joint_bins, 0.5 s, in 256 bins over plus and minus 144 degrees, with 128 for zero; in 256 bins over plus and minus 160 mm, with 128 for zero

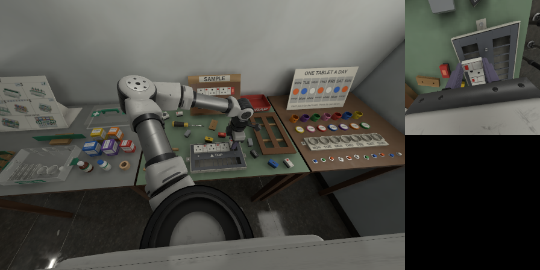R joints -30 103 106 118 85 71 4, 622 -188 78, 0 1 -100, -100 0 0, 44. Torso joints 666. Base. Head -4 53. Camera 244 -6 650, 61 -5 -79, -8 -100 0

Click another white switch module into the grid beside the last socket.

128 127 130 128 130 127 128 78 128 128 128 128 128 128
